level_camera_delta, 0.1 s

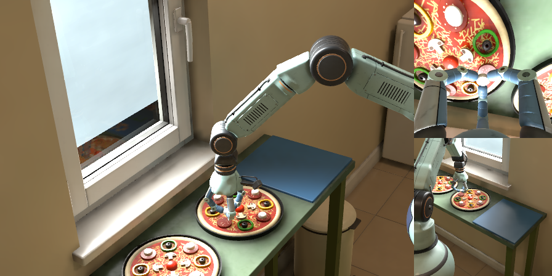R 6 1049 1384, 0 100 0, -74 0 -67, 20, tips 0 -18 132, 15 8 132, -16 9 132. Base. Camera 1097, -3 50 87, 100 5 0

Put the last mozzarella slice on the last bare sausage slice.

R490512494500500501485t500501499i496498498m503498498 B500500500
